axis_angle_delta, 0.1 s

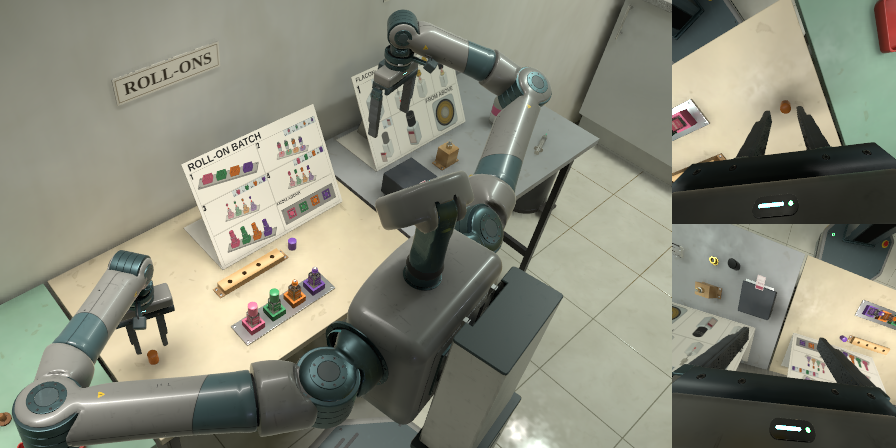R 454 -483 1117, 0 -1 -100, 0 100 -1, 128. L 532 278 871, -1 -1 -100, 44 90 -1, 48. Base. Camera -240 694 2137, 40 -56 -72, -78 -63 6

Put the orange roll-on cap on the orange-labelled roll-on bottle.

right position: 0.0 0.0 0.0
left position: 0.2 0.4 -1.8; rotation: 0.23 -0.29 0.93 1.4
base: 0.0 0.0 0.0
